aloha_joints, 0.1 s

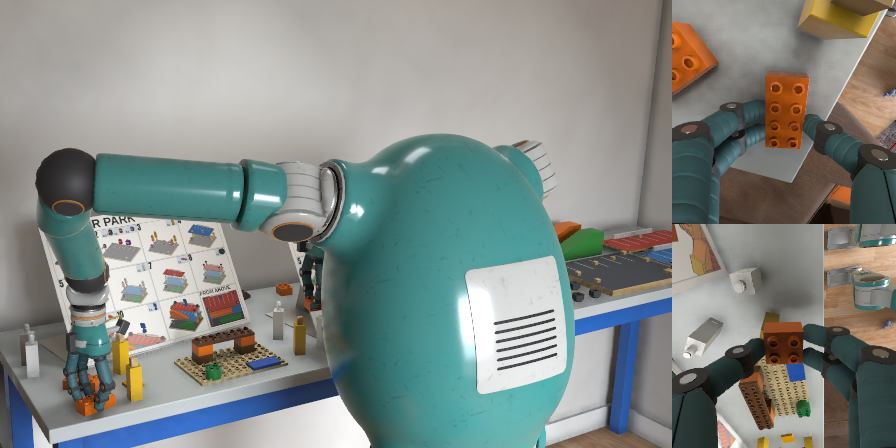R joints 85 34 -68 112 76 -91 -82, 369 6 126, 0 6 -100, -100 7 1, 28, tips 0 -23 145, 12 23 146, -12 22 147. L joints 68 98 -92 109 -93 47 -135, 344 476 22, 1 1 -100, -96 -30 -1, 28, tips 0 23 145, 12 -22 147, -12 -22 147. Torso joints 456. Base. Camera -1074 863 714, 82 -51 -25, -53 -85 3
[1.181, 1.711, -1.609, 1.897, -1.627, 0.820, -2.355, 0.22, 0.000, 0.023, 0.145, 0.012, -0.022, 0.147, -0.012, -0.022, 0.147, 1.477, 0.596, -1.195, 1.953, 1.334, -1.582, -1.440, 0.22, 0.000, -0.023, 0.145, 0.012, 0.023, 0.146, -0.012, 0.022, 0.147, 0.456, 0.000, 0.000, 0.000]

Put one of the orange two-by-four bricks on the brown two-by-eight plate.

[1.180, 1.712, -1.609, 1.897, -1.627, 0.819, -2.356, 0.10, 0.000, 0.017, 0.144, 0.012, -0.018, 0.146, -0.012, -0.018, 0.146, 1.543, 0.456, -1.199, 1.766, 1.348, -1.582, -1.519, 0.11, 0.000, -0.018, 0.144, 0.012, 0.020, 0.146, -0.012, 0.017, 0.145, 0.456, 0.000, 0.000, 0.000]
